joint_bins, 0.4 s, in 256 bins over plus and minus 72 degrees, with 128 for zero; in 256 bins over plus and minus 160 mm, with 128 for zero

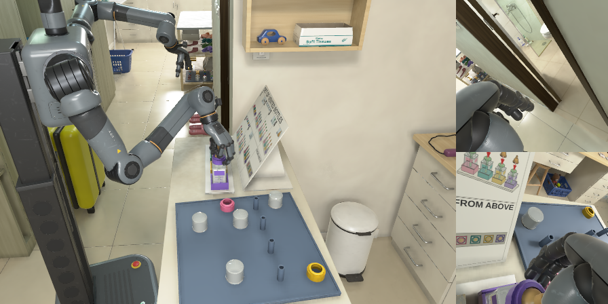R joints 14 9 -28 106 -12 -114 85, 505 -164 979, -10 17 -98, 48 -85 -19, 48, tips 16 14 124, 26 78 125, 6 79 125, -13 41 62. L joints 57 102 -61 109 -116 71 -98, 518 424 1119, 0 0 -100, -64 -77 0, 96, tips 17 13 122, 29 -106 123, 6 -107 125, -18 -107 121. Torso joints 783. Camera 168 -1184 1627, 29 81 -51, 94 -34 0

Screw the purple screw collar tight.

125 134 124 134 130 135 117 151 128 127 128 128 130 128 128 129 128 128 127 131 128 128 128 128 128 128 128 255 128 128 128 128 128 128 128 128 128 128 128 128 128
